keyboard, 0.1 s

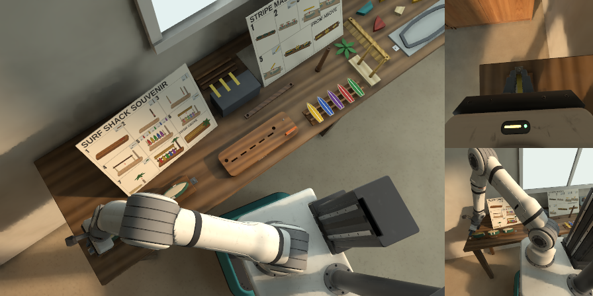R -439 1125 9, -47 82 -33, -57 0 82, 12. Base. Camera 1184, -1 96 30, 100 1 0

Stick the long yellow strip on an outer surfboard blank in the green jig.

> x3
